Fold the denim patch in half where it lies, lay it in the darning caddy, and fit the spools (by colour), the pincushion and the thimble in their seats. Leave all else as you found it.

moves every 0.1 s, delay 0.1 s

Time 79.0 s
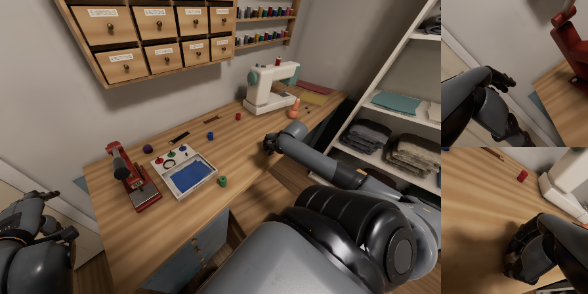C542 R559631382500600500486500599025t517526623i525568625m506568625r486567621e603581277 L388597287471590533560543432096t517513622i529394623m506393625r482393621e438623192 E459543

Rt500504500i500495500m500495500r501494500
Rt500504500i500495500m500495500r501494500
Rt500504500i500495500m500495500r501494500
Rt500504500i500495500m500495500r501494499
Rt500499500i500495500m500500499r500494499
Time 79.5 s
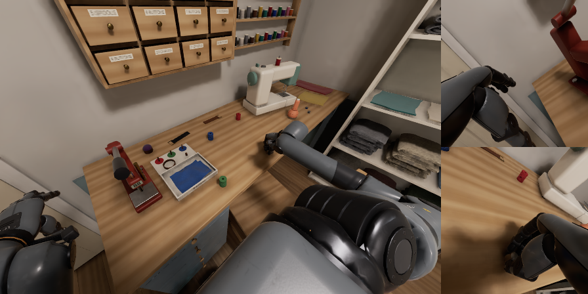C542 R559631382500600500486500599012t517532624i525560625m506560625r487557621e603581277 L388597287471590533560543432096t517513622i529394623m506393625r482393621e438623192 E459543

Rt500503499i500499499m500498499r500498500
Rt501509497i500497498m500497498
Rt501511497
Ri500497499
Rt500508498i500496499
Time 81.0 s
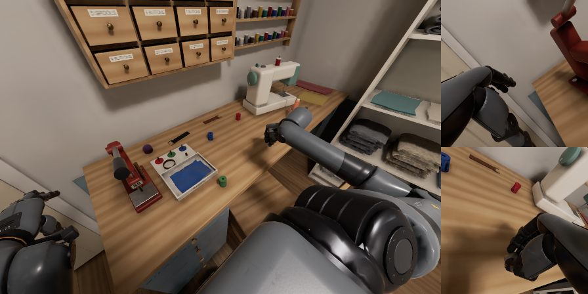C542 R553614382500600500487500599009t517534623i525559624m506559625r487553621e604576282 L388597287471590533559543432096t517513622i529394623m506393625r482393621e438623192 E459543

R450495498500502500500t501511496i500494498
R448499498500503500500
R447500497500503500500m500494497e488491536
R447500497500503501500
R447500497500502501500
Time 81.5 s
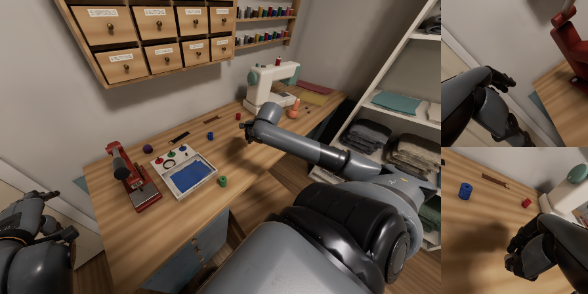C542 R529611380501600500492500600008t517534623i525559624m506559625r487553621e599574296 L388597287471590533560543432096t517513622i529394623m506393625r482393621e438623192 E459543

R448500497500502501500
R448500497500503500500
R448500497500503500500
R449500498500503501500
R448500497500502501500
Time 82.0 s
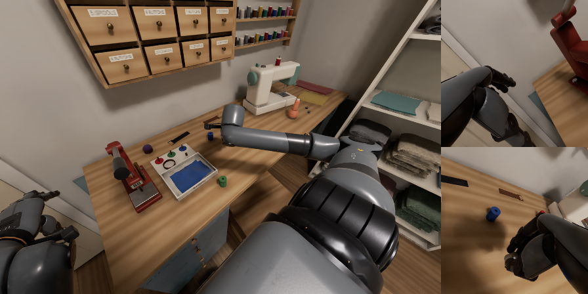C542 R501612379501600500498500600008t517534623i525558624m506559625r487553621e585570318 L388597287471590533560543432096t517513622i529394623m506393625r482393621e438623192 E459543

R447500496500502501500
R447499496500502501500
R447499497500502501500
R448500497500503500500
R451503496500503500500
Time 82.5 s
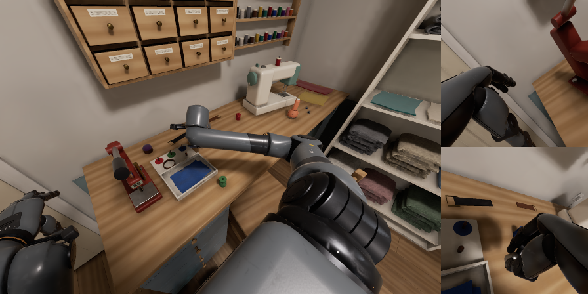C542 R472612378500600500503500600008t517534623i525558624m506559625r487553621e559580331 L388597287471590533560543432096t517513622i529394623m506393625r482393621e438623192 E459543

R462511497
R475519498500501501500
R489522499
R497519500
R501512500
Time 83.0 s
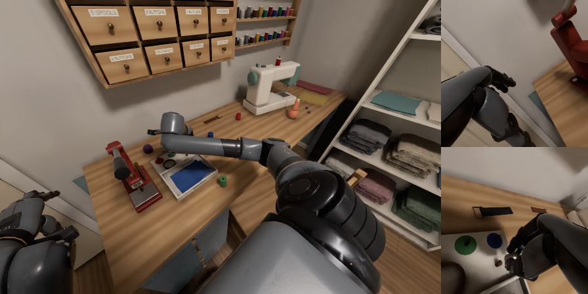C542 R455618376500600500506500600008t517534623i525558624m506559625r487553621e541586333 L388597287471590533560543432096t517513622i529394623m506393625r482393621e438623192 E459543

hold
R501500500501500500500
hold
hold
R500500500
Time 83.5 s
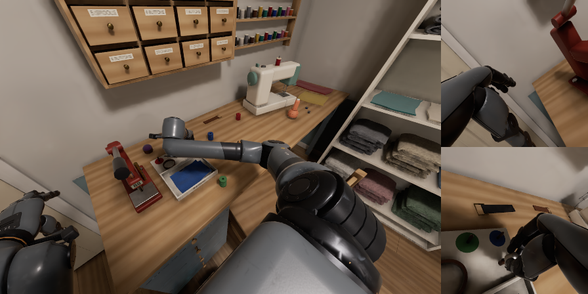C542 R455621376500600501506499600008t517534623i525558624m506559625r487553621e542587332 L388597287471590533560543432096t517513622i529394623m506393625r482393621e438623192 E459543

R499502499
R498504499
R498505499
R499505500
R500505500
R500505499
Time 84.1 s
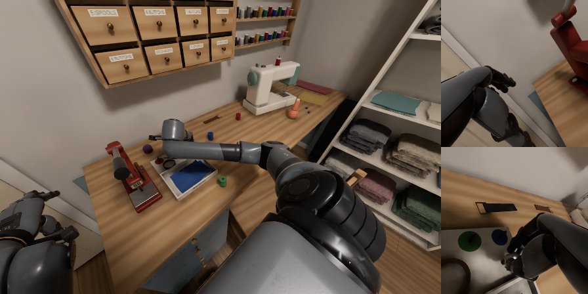C542 R454623376500600501506499600008t517534623i525558624m506559625r487553621e541587332 L388597287471590533560543432096t517513622i529394623m506393625r482393621e438623192 E459543

R500506499
R500506500
R500505500e501498501
R500505500
R500505500
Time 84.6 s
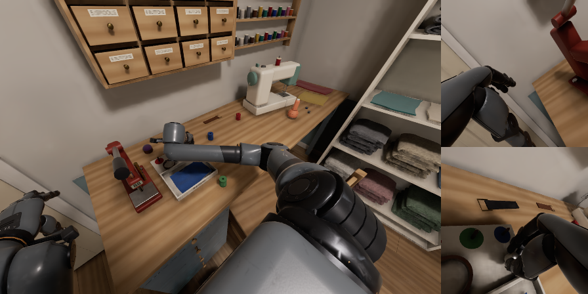C542 R454627376500600500506500600008t517534623i525558624m506559625r487553621e542588332 L388597287471590533560543432096t517513622i529394623m506393625r482393621e438623192 E459543

R500506500
R500505500
R500505500
hold
R500500500
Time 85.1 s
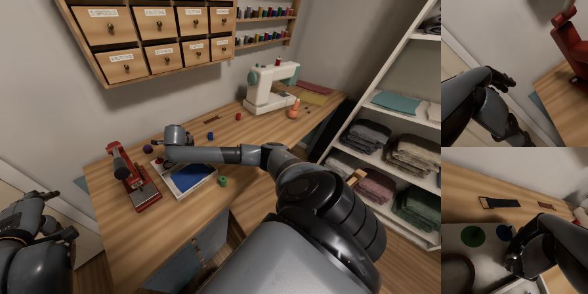C542 R454629376500600501506499600008t517534623i525558624m506559624r487553621e542589332 L388597287471590533560543432096t517513622i529394623m506393625r482393621e438623192 E459543

hold
R500500500
hold
hold
hold
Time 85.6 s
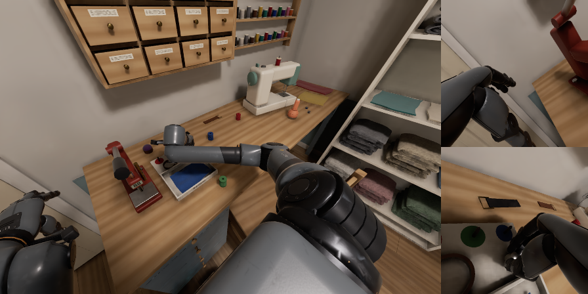C542 R454629376500600501506499600008t517534623i525558624m506559624r487553621e542588331 L388597287471590533560543432096t517513622i529394623m506393625r482393621e438623192 E459543

Rt501506499i500497499m500497499
Rt500501500i500499500m500499500
Rt500499500i500501500m500501500r500501500
Rt500499500i500502500m500502500r500502500
Rt500498500i500502500m500502500r500503500
Rt500498500i500503500m500503500r500503500
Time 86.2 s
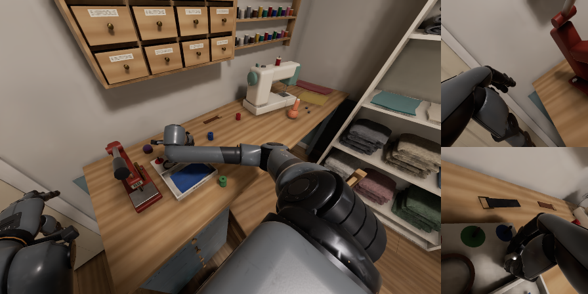C542 R454629376500600501506499600012t517532623i525560624m506561625r487554621e542588331 L388597287471590533560543432096t517513622i529394623m506393625r482393621e438623192 E459543

Rt500496500i500504500m500504500r500504500
Rt500498500i500504500m500504500r500505500
Rr499509500
Rt500499500i500502500r499508500
R500496500
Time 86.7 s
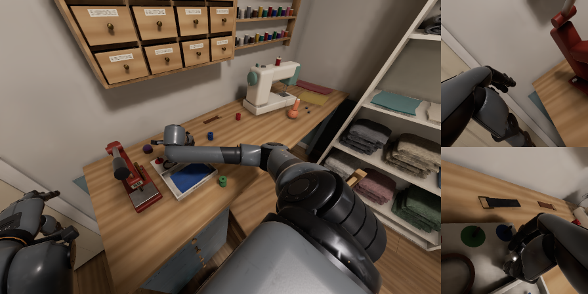C542 R454629376500600501506499600020t517528623i525565624m506565625r486563621e542588331 L388597287471590533560543432096t517513622i529394623m506393625r482393621e438623192 E459543

R500486500
R499475500
R496465501
R491464502500497500500t500495500i500505500m500505500r500504500
R485475503500491500500t500490500i501510500m500511500r499510500
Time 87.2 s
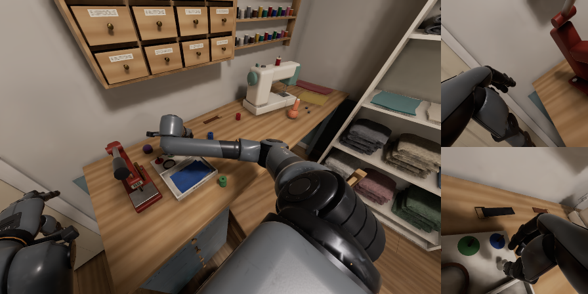C542 R453617376500600501506499600022t517528623i525566624m506566625r486567621e540586333 L388597287471590533560543432096t517513622i529394623m506393625r482393621e438623192 E459543

R482487504500485500500t500485500i501515500m500515500r499511500
R479494504500482500500t500483500i502516500m500516500r499513500
R476497505500482500500m500511500r499512500e492491505
R474500505500482500500
R473500505500481500500
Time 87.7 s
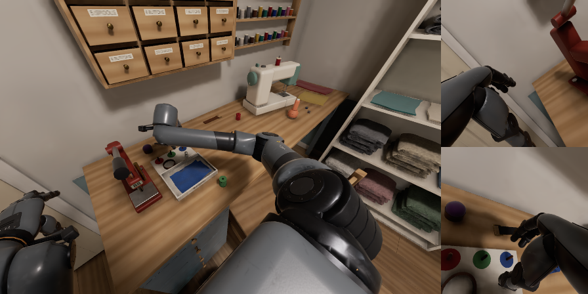C542 R442611379500600500477500597061t517508624i527585624m506586625r484585621e536581336 L388597287471590533560543432096t517513622i529394623m506393625r482393621e438623192 E459543

R472500505500481500500
R472500505500481501500
R473500505500481501500
R473500505500482501500
R473501505500482501500
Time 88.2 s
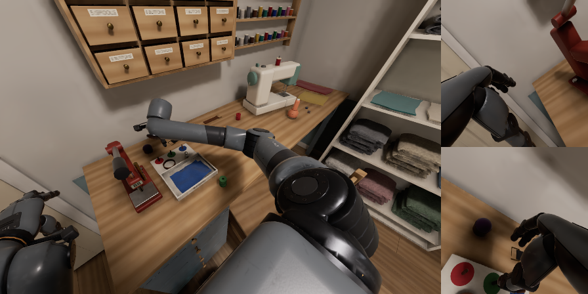C542 R427611382501600500444500583063t517507623i527586624m506587625r484587621e528578337 L388597287471590533560543432096t517513622i529394623m506393625r482393621e438623192 E459543

R473501505500481500500
R473500506500481500500
R472500505500481501500
R473501505500482501500
R474501505501482501500
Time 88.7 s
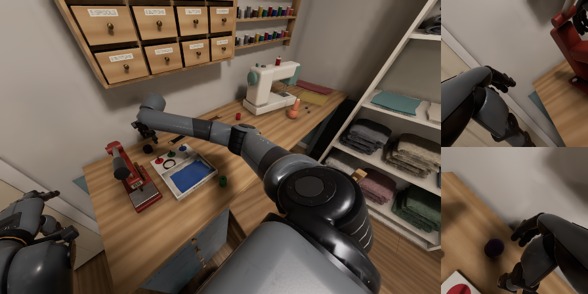C542 R412612385501600499419501558063t517507623i527586624m506587625r484587621e516574337 L388597287471590533560543432096t517513622i529394623m506393625r482393621e438623192 E459543

R477502504501483501500
R482506503500486500500
R488511502500492500500
R492512502
R497507501
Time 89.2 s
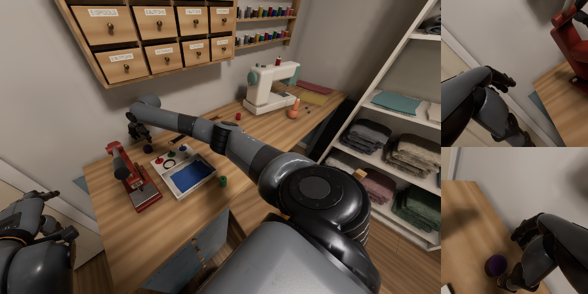C542 R402616387501600500407501537063t517507623i527586624m506587625r484587621e501569333 L388597287471590533560543432096t517513622i529394623m506393625r482393621e438623192 E459543

hold
R501500500500500500500
hold
hold
R500509500t500505500i500496500m500495500r500496500
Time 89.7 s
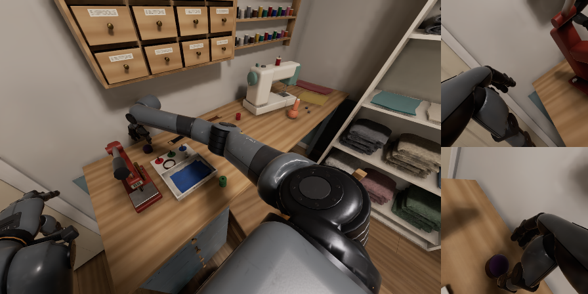C542 R402616387501600500407501537063t517507623i527586624m506587625r484587621e501570332 L388597287471590533560543432096t517513622i529394623m506393625r482393621e438623192 E459543

R501517501t500506500i500497500m500499500r500495500
R501523501t500503500i500497500m500498500r500499500
R501523500501500501500t500503500i500498500m500499500r500498500
R501522499t500507500i500496500m500497500
R501517500t500501500i500499500m500499500
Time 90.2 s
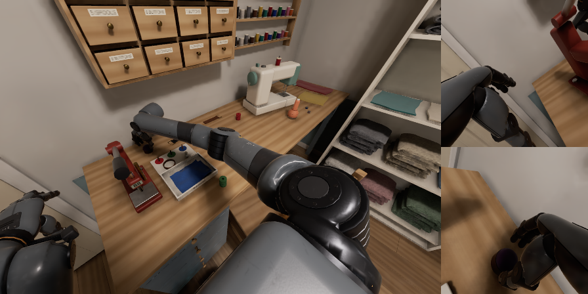C542 R402626387500600500407500537054t517512623i527582624m506584625r484583621e500573331 L388597287472590533560543432096t517513622i529394623m506393625r482393621e438623192 E459543

R501510500t500498500m500499500
hold
hold
Rt500503500i500497500m500497500r500497500
Rt500505500i499495500m500495500r500495500
Rt500505500m500495500r500495500
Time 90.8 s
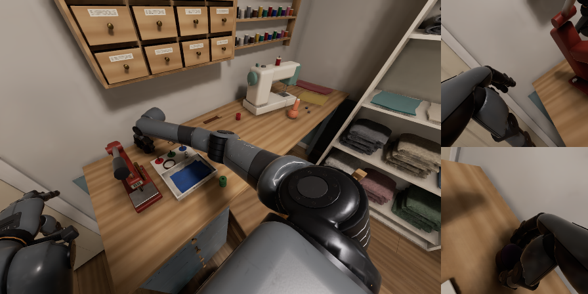C542 R402630387500600500407500537051t517513623i527580624m506581625r484581621e500575330 L388597287471590533560543432096t517513622i529394623m506393625r482393621e438623192 E459543

Rt500504500i500495500m500495500r500495500
Rt500504500i500496500m500495500r500495500
Ri500496500m500495500r500495500
Rt500499500i500501500m500494500r500494500
Rt500504499i500499500m500499499
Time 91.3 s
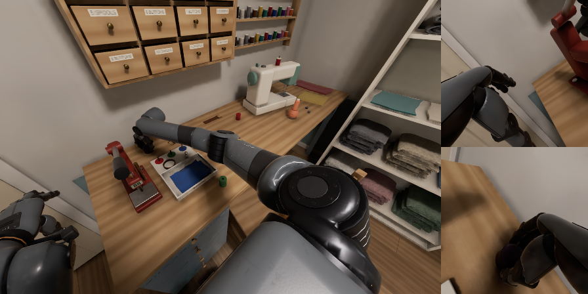C542 R402630387500600500407499537041t517517624i526575625m506574625r485573621e500575330 L388597287471590533560543432096t517513622i529394623m506393625r482393621e438623192 E459543

Rt501510499i500496500m500499499
Rt501515498i499493499m500498499
Rt501513498m500496499
Rt501513498i499491499m500494499r500499500
hold
Rr500499500
hold
R500498500
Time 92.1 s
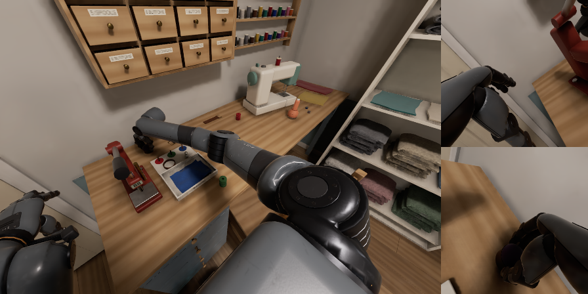C542 R402630387500600500407499537039t517519623i526574625m506574625r486568621e500575330 L388597287471590533560543432096t517513622i529394623m506393625r482393621e438623192 E459543

R500490500
R500480500
R502470498e509489509
R506464496500499500500e515489511
R514467489500495500500e525494513
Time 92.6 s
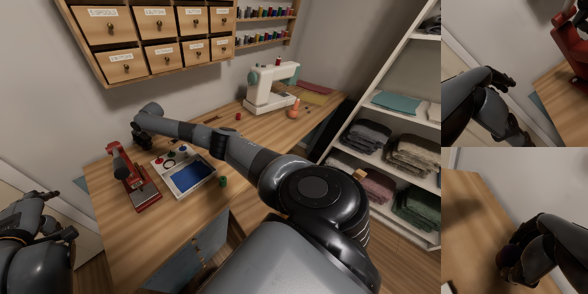C542 R403622387500600501407499537039t517519624i526574625m506574625r486568621e502572332 L388597287472590533560543432096t517513622i529394623m506393625r482393621e438623192 E459543

R524476482499490500500
R533487476499486499500
R538496472499485499500
R541500470499484500500
R541501470499484500500
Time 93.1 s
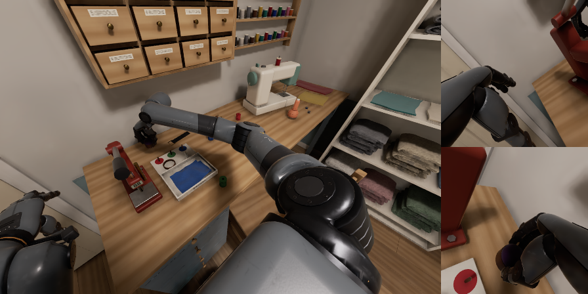C542 R416611376500600501402500520039t517519624i526574625m506574625r486568621e522573338 L388597287472590533560543432096t517513622i529394623m506393625r482393621e438623192 E459543

R539502470499484499500
R536505472499485499500e538499498
R527513479499489499500e528500497
R517521488499494499500
R507523495
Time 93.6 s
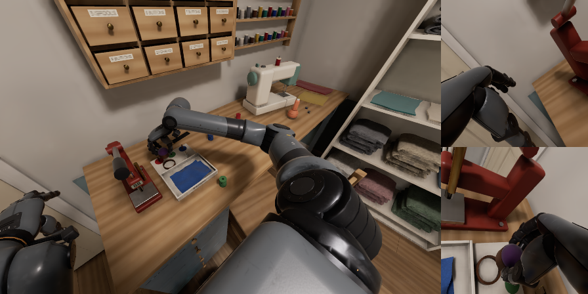C542 R435614362500600501400500493039t517519624i526574625m506574625r486568621e543575338 L388597287472590533559543432096t517513622i529394623m506393625r482393621e438623192 E459543

R501519499499499500500
R500512500
hold
hold
hold
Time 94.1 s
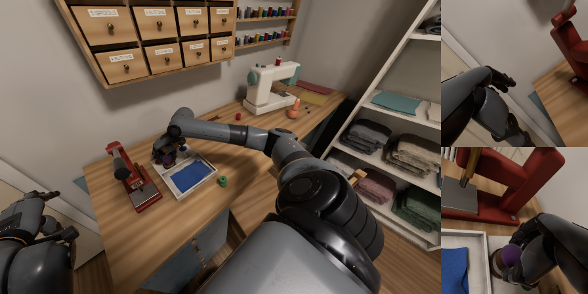C542 R437622360500600500400500491039t517519624i526574625m506574625r486568621e545578336 L388597287471590533560543432096t517513622i529394623m506393625r482393621e438623192 E459543

hold
R500502500
R500504501
R500505501
R500505501
R500506500
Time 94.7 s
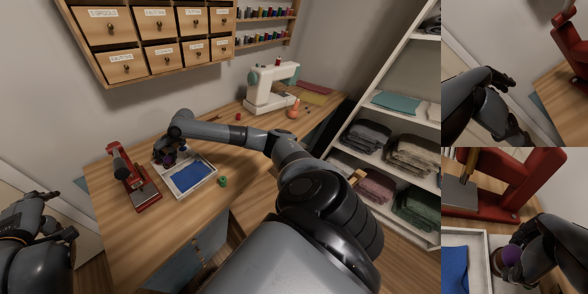C542 R437624361500600500400500491039t517519624i526574625m506574625r486568621e545578336 L388597287471590533560543432096t517513622i529394623m506393625r482393621e438623192 E459543

R500506499
R500506499
R500505500
R500505500
R500505500
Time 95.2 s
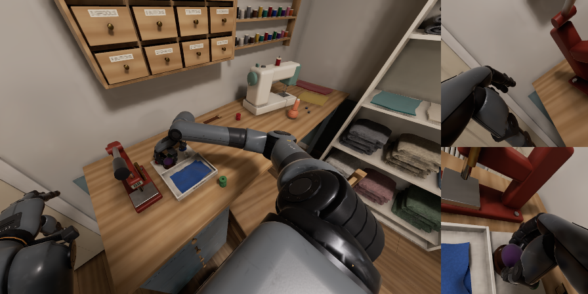C542 R437627361500600500400500491039t517519624i526574625m506574625r486568621e545580336 L388597287471590533560543432096t517513622i529394623m506393625r482393621e438623192 E459543

R500505500
R500500500
R500499500
hold
hold
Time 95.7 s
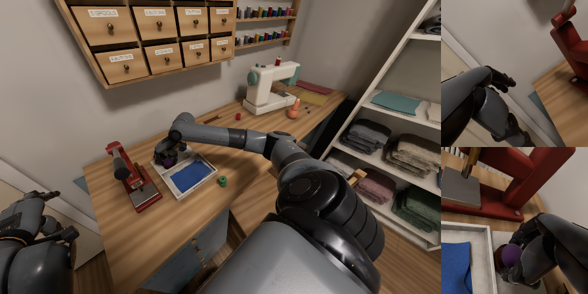C542 R437628360500600500400500491039t517519624i526574625m506574625r486568621e545580335 L388597287472590533560543432096t517513622i529394623m506393625r482393621e438623192 E459543

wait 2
Rt501509499i500494499m500496499
Rt500503500i500498500m500499500
Rt500499500i500501500m500501500r500501500
Rt500499500i500502500m500502500r500502500
Rt500499500i500502500m500502500r500503500
Rt500498500i500503500m500503500r500503500
Rt500496500i500504500m500504500r500504500
Rt500497500r500504500
